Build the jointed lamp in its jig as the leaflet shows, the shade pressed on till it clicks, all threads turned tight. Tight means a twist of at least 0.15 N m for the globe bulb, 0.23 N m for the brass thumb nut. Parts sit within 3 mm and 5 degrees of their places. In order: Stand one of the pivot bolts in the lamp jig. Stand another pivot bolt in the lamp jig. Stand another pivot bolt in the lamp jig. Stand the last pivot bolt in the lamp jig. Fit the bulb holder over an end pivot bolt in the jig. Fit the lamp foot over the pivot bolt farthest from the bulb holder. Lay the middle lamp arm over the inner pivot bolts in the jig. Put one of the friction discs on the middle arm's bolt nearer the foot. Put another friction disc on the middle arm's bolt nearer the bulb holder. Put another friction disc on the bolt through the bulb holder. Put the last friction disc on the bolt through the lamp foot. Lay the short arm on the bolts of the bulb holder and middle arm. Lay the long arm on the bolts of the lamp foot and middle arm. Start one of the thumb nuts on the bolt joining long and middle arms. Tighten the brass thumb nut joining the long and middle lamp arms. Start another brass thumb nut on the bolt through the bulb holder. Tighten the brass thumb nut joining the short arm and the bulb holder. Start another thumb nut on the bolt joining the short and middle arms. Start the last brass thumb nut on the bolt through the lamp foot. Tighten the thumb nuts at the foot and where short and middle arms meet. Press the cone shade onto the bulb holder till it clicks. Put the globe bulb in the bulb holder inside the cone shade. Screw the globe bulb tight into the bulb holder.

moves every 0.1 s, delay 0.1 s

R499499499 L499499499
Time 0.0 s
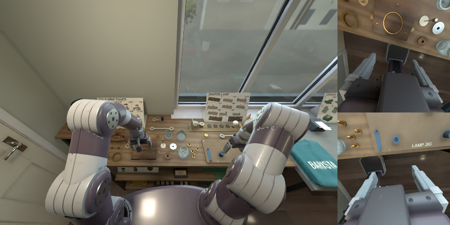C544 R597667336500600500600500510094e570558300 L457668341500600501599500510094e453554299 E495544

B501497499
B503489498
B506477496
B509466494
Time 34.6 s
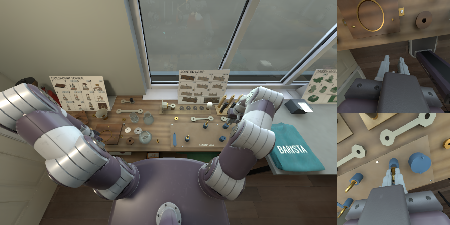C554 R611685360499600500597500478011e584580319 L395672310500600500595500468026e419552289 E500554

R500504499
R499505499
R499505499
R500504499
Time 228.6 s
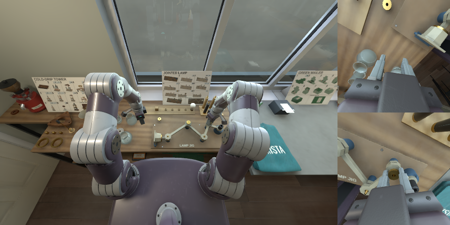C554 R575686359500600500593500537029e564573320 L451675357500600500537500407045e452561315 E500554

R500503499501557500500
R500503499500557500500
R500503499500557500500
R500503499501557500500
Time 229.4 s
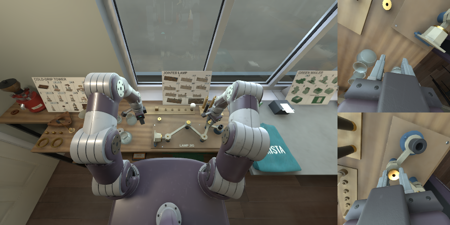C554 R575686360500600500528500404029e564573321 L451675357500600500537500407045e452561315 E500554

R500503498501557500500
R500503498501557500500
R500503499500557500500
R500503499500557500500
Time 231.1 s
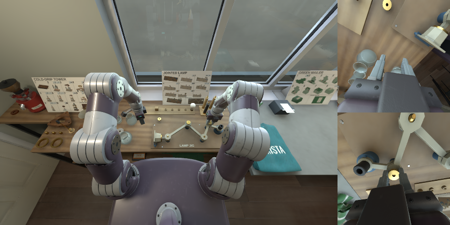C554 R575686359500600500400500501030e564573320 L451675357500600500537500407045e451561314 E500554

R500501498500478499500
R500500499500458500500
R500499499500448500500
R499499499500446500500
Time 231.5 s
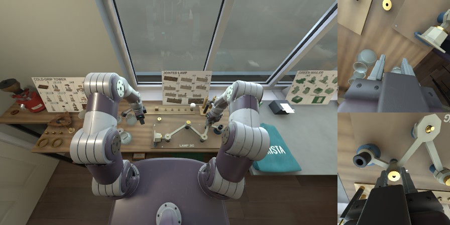C554 R575687359500600500412500452039e564573320 L451675357500600500537500407045e451561314 E500554

R499499499500446500500
R500499500499447500500
R500499500499447500500
R500499499500446500500
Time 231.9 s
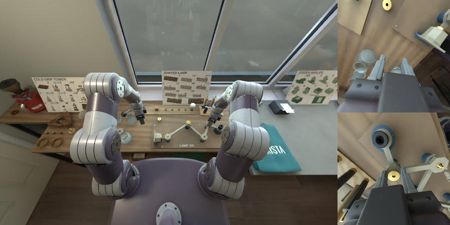C554 R575687359501600500474500404039e563573320 L451675357500600500537500407045e451561314 E500554

R499499499500446501500
R499498499500446500500
R500499499500446500500
R500499499499446500500
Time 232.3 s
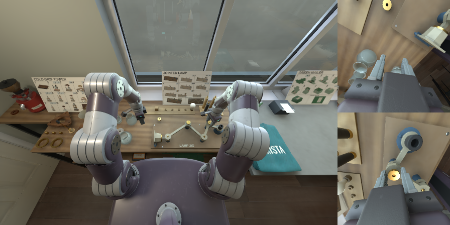C554 R575687359500600500551500414039e563573320 L451675357500600500537500407045e451561314 E500554

R500499499499446500500
R500499499500446500500
R500499498500447500500
R499499498500447500500
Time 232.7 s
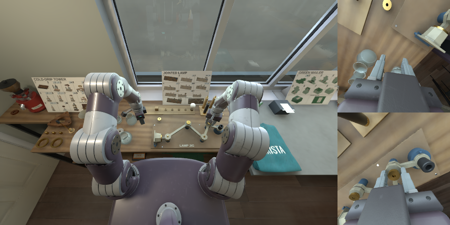C554 R575687359500600500597500477039e564573320 L451675357500600500537500407045e451561314 E500554

R499499499500446500500
R499499499499446500500
R500499499499446500500
R500499499500446500500
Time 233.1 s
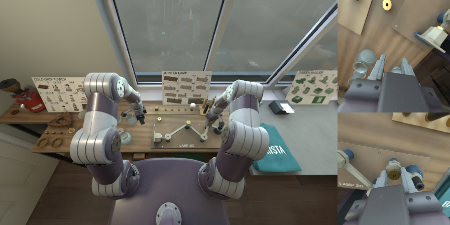C554 R575687359500600500584500554039e564573320 L451675357500600500537500407045e451561314 E500554

R500499499500447500500
R499499499500447500500
R499499499500446500500
R500499499500446500500
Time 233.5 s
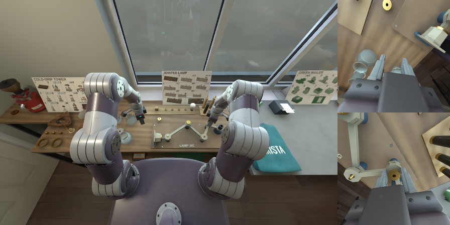C554 R575687359500600500519500598039e563573321 L451675357500600500537500407045e451561314 E500554

R500498499500446500500
R500499499500446500500
R500499499500446500500
R500499499500450500500
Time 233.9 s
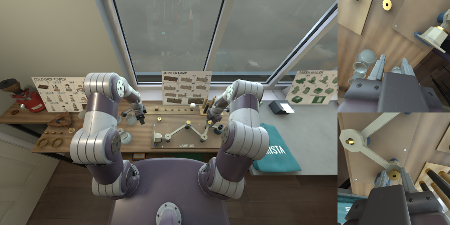C554 R575687359500600500443500582039e564573321 L451675357500600500537500407045e451561314 E500554

R499499499500469500500
R499499499500489500500
hold
R500499499500500500462
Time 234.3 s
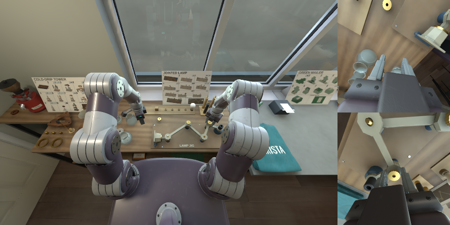C554 R575686359500600500422501563039e563573321 L451675357500600500537500407045e451561314 E500554

hold
hold
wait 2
R501501499
R502503499501504500500
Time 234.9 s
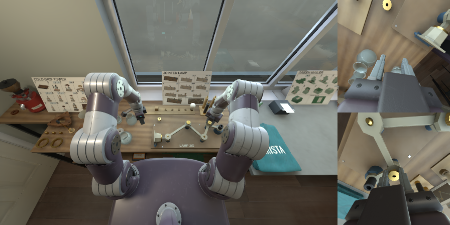C554 R575687359500600500422500563029e564573321 L451675357500600500537500407045e451561314 E500554

R502503499501524500500
R502503499500545500500
R502503499500555500500
R502503499500556499500
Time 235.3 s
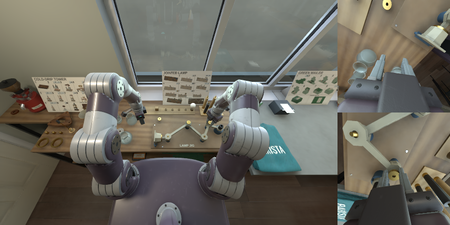C554 R575687359500600500466500594029e565573321 L452675357500600500537500407045e452561315 E500554

R502503499500556499500
R501503499500557500500
R501503499500557500500
R501503499500557500500
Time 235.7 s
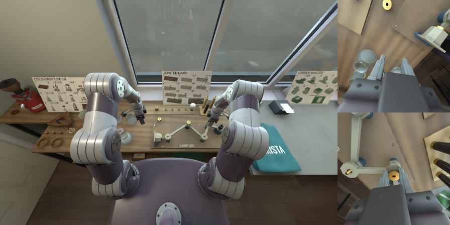C554 R575687359500600500546500589029e564573321 L451675357500600500537500407045e452561315 E500554

R501503499500557500500
R501503499501557500500
R501503498501557499500
R501503498500557500500
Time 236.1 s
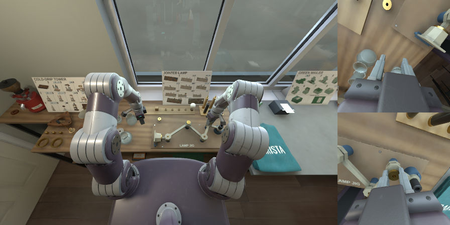C554 R575687359500600500597500525029e564573321 L452675357500600500537500407045e452561315 E500554

R502503499500557500500
R502503499500557500500
R501503498500557499500
R501503498500557499500
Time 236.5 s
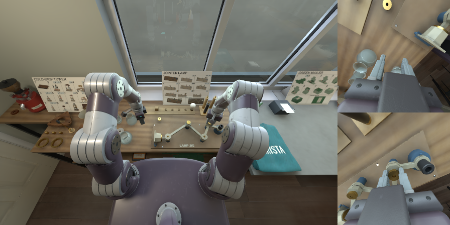C554 R576687360500600500584500445029e564573321 L452675357500600500537500407045e452561315 E500554

R501503498501557500500
R501503498501557500500
R501503498500557500500
R501503498500557500500
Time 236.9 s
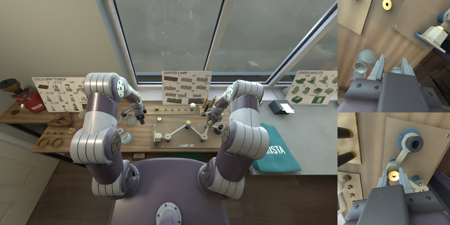C554 R575687359500600500515500401029e564573321 L451675357500600500537500407045e452561315 E500554

R501503499500557499500
R501503499500557499500
R500502499501557499500
R500502499501557500500
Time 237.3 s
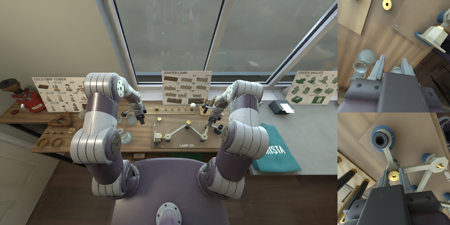C554 R575687359500600499437500423029e564573321 L451675357500600500537500407045e452561315 E500554

R499501499501557500500
R499501499501553499500
R499500499501534499500
hold
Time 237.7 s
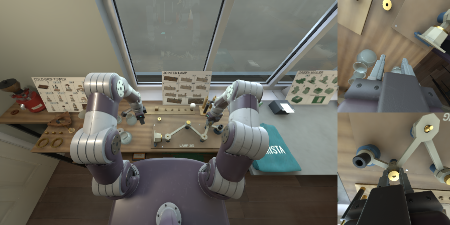C554 R575687359500600500402500481029e564573321 L451675357500600500537500407045e451561315 E500554

R500500499500503500500
hold
hold
R500500499500500500510
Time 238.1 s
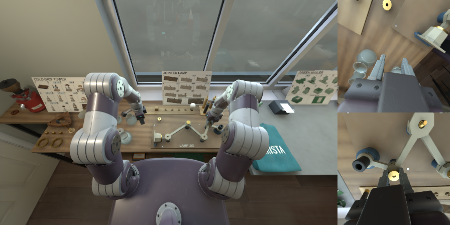C554 R575687359500600500401500484029e564573321 L451675357500600500537500407045e451561314 E500554

hold
hold
hold
R499499499501496500500
R499499499500477500500
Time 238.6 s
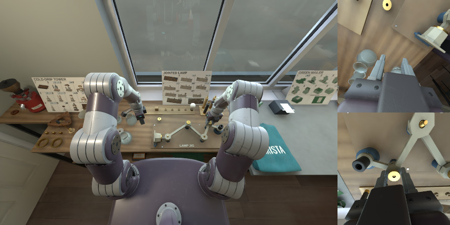C554 R575687359500600500401500483039e564573321 L451675357500600500537500407045e451561314 E500554

R500499499500456500500
R500499500500446500500
R500499499500444500500
R500499499500443500500
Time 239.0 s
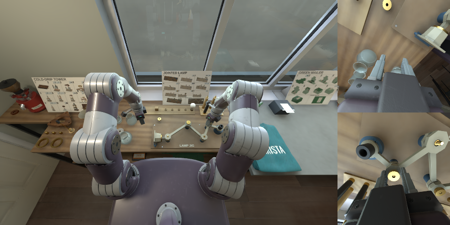C554 R575687359500600500431500428039e564573321 L451675357500600500537500407045e451561314 E500554

R500499499500443500500
R499499499500444500500
R499499499499444500500
R500499499499444500500
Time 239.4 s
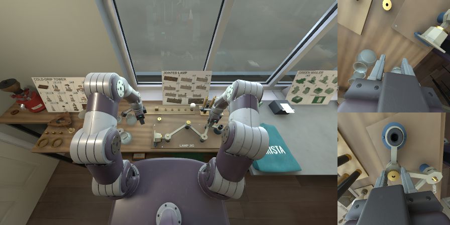C554 R575687359500600500508500400039e564573321 L451675357500600500537500407045e451561314 E500554

R500499500500444500500
R500499499500444500500
R500499499500444500500
R499499499499444500500
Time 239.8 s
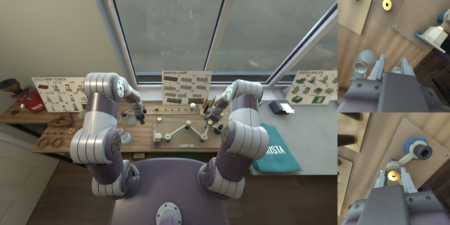C554 R575687359501600500579500439039e564573321 L451675357500600500537500407045e451561314 E500554

R499499499499444500500
R500499499500444500500
R500499499500444500500
R500499499500444500500
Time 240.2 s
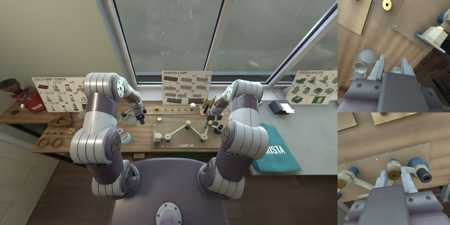C554 R575687359500600500598500518039e564573321 L451675357500600500537500407045e451561314 E500554

R499499499499444500500
R499499499499444500500
R500498499500444500500
R500498499500444500500
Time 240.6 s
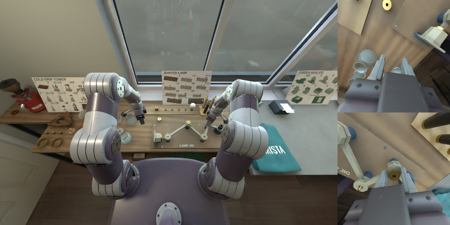C554 R575687359500600499553500585039e564573321 L451675357500600500537500407045e451561314 E500554

R500499499500444500500
R499499499500444500500
R500499499500444500500
R500499499500444500500
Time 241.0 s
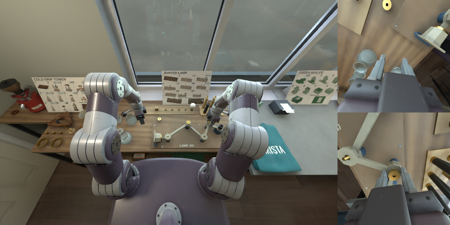C554 R575687359500600500472500596039e564573321 L451675357500600500537500407045e451561314 E500554

R500499499500448500500
R499499499500467500500
hold
hold
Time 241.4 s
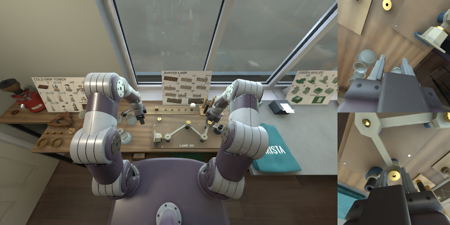C554 R575687359500600500423501563039e563573321 L451675357500600500537500407045e451561314 E500554

R500499499500500500462
hold
hold
hold
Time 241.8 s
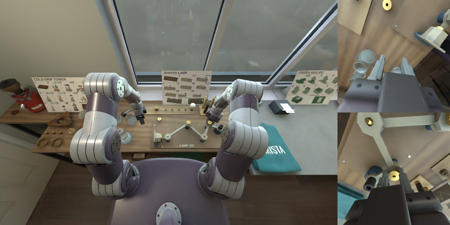C554 R575687359500600500422501563029e564573321 L451675357500600500537500407045e451561314 E500554

hold
R501501499500499500500
R502503499500502500500
R502503499501522500500
R503503499500544499500
